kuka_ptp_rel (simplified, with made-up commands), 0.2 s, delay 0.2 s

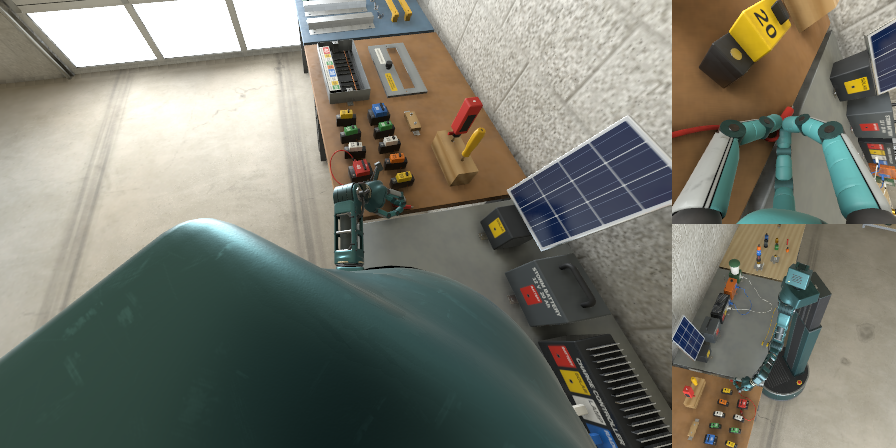R joints -42 12 90 -31 -65 135, 518 153 18, 57 -63 -53, -46 -78 43, 2, tips 0 -11 151, 6 4 149, -9 5 152. Torso joints 646. Base. Head 41 64. Camera 76 41 720, 33 29 -90, 66 -75 0

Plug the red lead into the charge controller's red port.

PTP_REL {A1 -0.11, A2 0.17, A3 2.37, A4 0.46, A5 -2.24, A6 -1.29}
GRIP(0.0)
